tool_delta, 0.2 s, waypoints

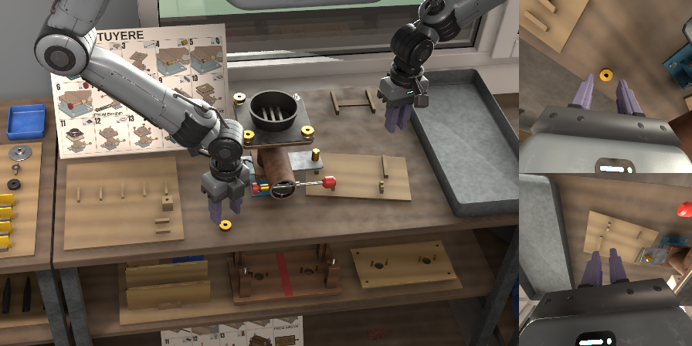R 345 1077 1291, 0 100 0, -91 0 -41, 18. L -28 1217 1140, 0 100 0, 78 0 63, 43. Base. Camera 2075, 3 69 72, 100 -4 0

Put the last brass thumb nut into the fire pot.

L501501512 B500500500
